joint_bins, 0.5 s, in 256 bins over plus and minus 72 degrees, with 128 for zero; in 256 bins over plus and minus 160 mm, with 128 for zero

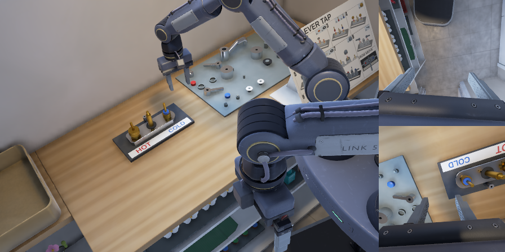R joints 29 32 -30 79 4 56 32, 371 -592 146, 1 0 -100, 100 6 1, 54. L joints -27 17 -3 85 -17 87 27, 427 127 382, 0 0 -100, 0 100 0, 110. Torso joints 570. Base. Camera 591 428 974, -15 -69 -71, -93 35 -14

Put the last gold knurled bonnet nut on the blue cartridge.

153 115 133 146 128 118 75 126 128 128 128 128 128 128 128 255 128 128 128 128
